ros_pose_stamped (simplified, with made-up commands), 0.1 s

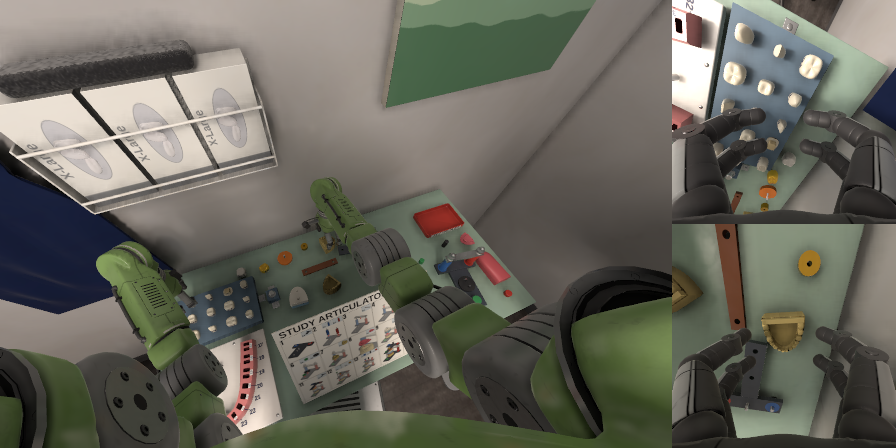R 594 -37 873, -1 0 -100, 94 33 -1, 71, tips 19 -44 146, 18 43 146, -18 44 146, -18 -43 146. L 392 427 925, 0 0 -100, 80 60 0, 37, tips 18 26 130, 18 -26 131, -18 -26 130, -18 26 130. Base. Head -7 56. Camera 105 -6 1674, 56 -7 -83, -12 -99 0
right_pose: {position: {x: 0.5936, y: -0.0369, z: 0.8729}, orientation: {x: -0.577, y: -0.817, z: 0.004, w: 0.004}}
right_gripper: {position: 0.0713}
right_thumb: {thumb_x: 0.0186, thumb_y: -0.0438, thumb_z: 0.1465}
right_index: {index_x: 0.0184, index_y: 0.0435, index_z: 0.1462}
right_middle: {middle_x: -0.0184, middle_y: 0.0436, middle_z: 0.1464}
right_ring: {ring_x: -0.0184, ring_y: -0.0434, ring_z: 0.1464}
left_pose: {position: {x: 0.3924, y: 0.4268, z: 0.9247}, orientation: {x: -0.445, y: -0.896, z: -0.001, w: 0.001}}
left_gripper: {position: 0.0366}
left_thumb: {thumb_x: 0.0182, thumb_y: 0.0264, thumb_z: 0.1302}
left_index: {index_x: 0.0184, index_y: -0.0262, index_z: 0.1305}
left_middle: {middle_x: -0.0184, middle_y: -0.0258, middle_z: 0.1303}
left_ring: {ring_x: -0.0184, ring_y: 0.0257, ring_z: 0.1304}
base: {forward: 0.0000, left: 0.0000, turn_left: 0.000}
head: {pan: -0.120, tilt: 0.972}

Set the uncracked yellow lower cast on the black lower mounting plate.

right_pose: {position: {x: 0.5942, y: -0.0322, z: 0.8711}, orientation: {x: -0.570, y: -0.821, z: -0.001, w: 0.002}}
right_gripper: {position: 0.0715}
right_thumb: {thumb_x: 0.0186, thumb_y: -0.0430, thumb_z: 0.1465}
right_index: {index_x: 0.0184, index_y: 0.0441, index_z: 0.1460}
right_middle: {middle_x: -0.0184, middle_y: 0.0439, middle_z: 0.1464}
right_ring: {ring_x: -0.0184, ring_y: -0.0440, ring_z: 0.1462}
left_pose: {position: {x: 0.3924, y: 0.4261, z: 0.9249}, orientation: {x: -0.445, y: -0.895, z: -0.001, w: 0.001}}
left_gripper: {position: 0.0363}
left_thumb: {thumb_x: 0.0182, thumb_y: 0.0256, thumb_z: 0.1294}
left_index: {index_x: 0.0184, index_y: -0.0257, index_z: 0.1299}
left_middle: {middle_x: -0.0184, middle_y: -0.0253, middle_z: 0.1300}
left_ring: {ring_x: -0.0184, ring_y: 0.0259, ring_z: 0.1304}
base: {forward: -0.0001, left: 0.0001, turn_left: 0.000}
